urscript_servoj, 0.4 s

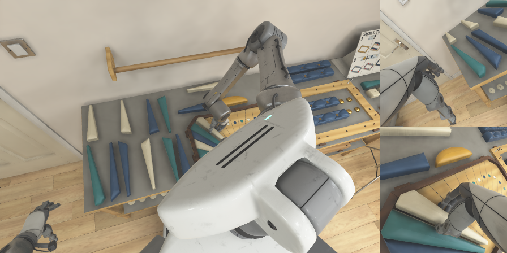R joints 66 69 -123 110 -131 48 -9, 351 -399 861, 4 38 -92, -3 -92 -38, 36, tips 14 22 134, 25 75 136, 6 74 136, -11 74 131. L joints 29 88 -79 118 9 -18 70, 481 398 974, 0 0 -100, -91 42 0, 104, tips 9 10 133, 25 -112 135, 6 -113 135, -11 -113 131. Torso joints 912. Base. Camera 108 93 1839, 31 -37 -88, -71 -70 4
servoj([1.1463, 1.2038, -2.1505, 1.9184, -2.2879, 0.8303, -0.1513]) # right
rq_move(167) # right
set_thumb([0.014, 0.022, 0.134]) # right
set_index([0.025, 0.075, 0.136]) # right
set_middle([0.006, 0.074, 0.136]) # right
set_ring([-0.011, 0.074, 0.131]) # right
servoj([0.5105, 1.5369, -1.3750, 2.0579, 0.1510, -0.3195, 1.2169]) # left
rq_move(0) # left
set_thumb([0.009, 0.010, 0.133]) # left
set_index([0.025, -0.112, 0.135]) # left
set_middle([0.006, -0.113, 0.135]) # left
set_ring([-0.011, -0.113, 0.131]) # left
set_torso([0.912])
set_base([0.000, 0.000, 0.0000])

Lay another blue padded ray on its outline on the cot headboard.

servoj([1.1492, 1.2413, -2.1519, 1.8994, -2.2217, 0.7443, -0.1941]) # right
rq_move(139) # right
set_thumb([0.013, 0.018, 0.134]) # right
set_index([0.025, 0.081, 0.136]) # right
set_middle([0.006, 0.081, 0.135]) # right
set_ring([-0.011, 0.082, 0.131]) # right
set_middle([0.007, -0.113, 0.135]) # left
set_base([0.000, 0.000, 0.0002])
